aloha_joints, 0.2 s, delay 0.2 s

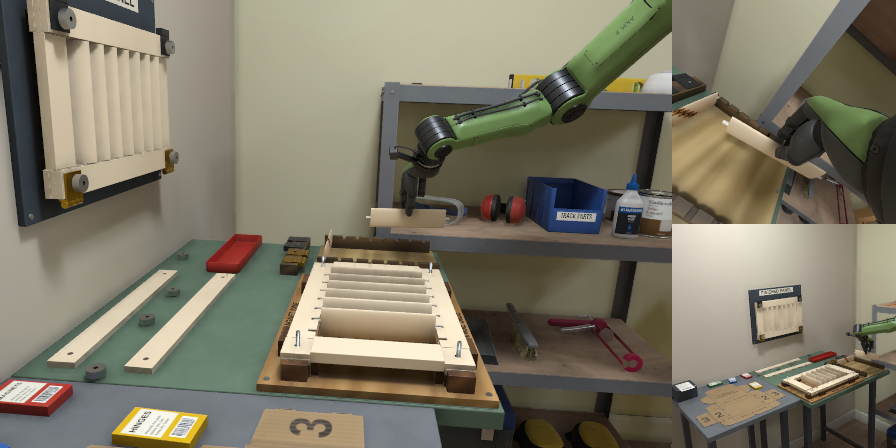R joints 3 43 67 -89 110, 314 -623 127, -7 -15 -99, -49 -86 16, 0, tips 15 39 124, 24 54 126, 6 54 125, -10 43 55. Torso joints 926. Base. Camera 1081 279 364, -52 -82 -23, -85 52 4
[0.046, 0.755, 1.172, -1.558, 1.917, 0.00, 0.015, 0.039, 0.124, 0.024, 0.054, 0.126, 0.006, 0.054, 0.125, -0.010, 0.043, 0.055, 0.926, 0.000, 0.000, 0.000]

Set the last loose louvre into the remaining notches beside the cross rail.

[0.273, 0.720, 0.893, -1.630, 2.016, 0.00, 0.018, 0.058, 0.116, 0.022, 0.044, 0.122, 0.006, 0.046, 0.121, -0.010, 0.043, 0.056, 0.926, 0.000, 0.000, 0.000]
